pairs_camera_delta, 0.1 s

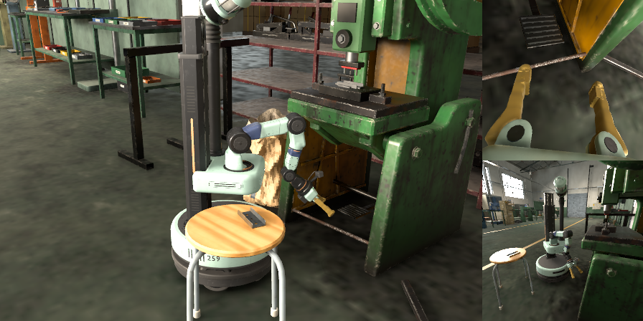R 345 187 1819, 73 60 33, 14 34 -93, 100. Camera 1046, 0 -94 -35

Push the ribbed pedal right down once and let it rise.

done
